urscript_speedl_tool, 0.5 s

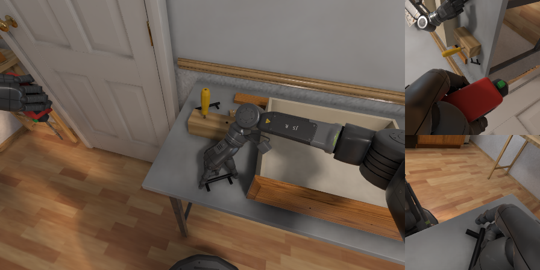R 49 560 280, 6 96 -28, -95 -3 -31, 72, tips 15 -12 123, 15 105 124, 7 44 74, -10 40 66, -22 39 60. L -426 320 395, -1 56 83, -96 -24 15, 15, tips 21 -32 123, 25 -75 126, 5 -50 112, -10 -38 102, -21 -41 100. Base. Head 5 48. Camera 583, 0 77 64, 100 0 0

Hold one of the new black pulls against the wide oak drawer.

speedl(in_tool([-0.006, -0.001, 0.023, 0.00, 0.00, 0.00]), a=5) # right
rq_move(65) # right
set_thumb([0.000, 0.000, 0.000]) # right
set_index([0.000, 0.000, 0.000]) # right
set_middle([0.000, 0.000, 0.000]) # right
set_ring([0.000, 0.000, 0.000]) # right
set_little([0.000, 0.000, 0.000]) # right
speedl(in_tool([0.001, 0.001, -0.001, 0.00, 0.00, 0.00]), a=5) # left
rq_move(253) # left
set_thumb([0.000, 0.000, 0.000]) # left
set_index([0.000, 0.000, 0.000]) # left
set_middle([0.000, 0.000, 0.000]) # left
set_ring([0.000, 0.000, 0.000]) # left
set_little([0.000, 0.000, 0.000]) # left
set_base([0.000, 0.000, 0.000])
set_head([0.00, 0.00])
